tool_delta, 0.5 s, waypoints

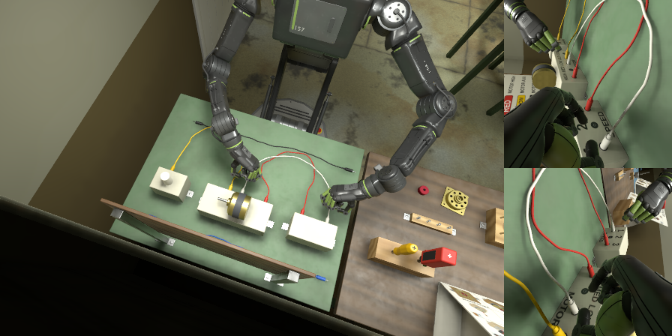R -7 979 340, -21 78 -59, 96 6 -26, 14, tips 18 27 107, 18 67 107, 6 44 70, -10 40 61, -22 39 56. L 295 977 233, -24 79 -57, 92 0 -39, 14, tips 18 -27 106, 17 -67 108, 7 -44 70, -10 -41 62, -22 -40 56. Base. Camera 1057, 2 93 37, 100 -2 0

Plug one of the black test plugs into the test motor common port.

R555416447536511551499t499500500i500499500m500499503r500500504l501500503 L550508446464507451499t499499500i501499500m500500504r500501503l500501504 B500500500
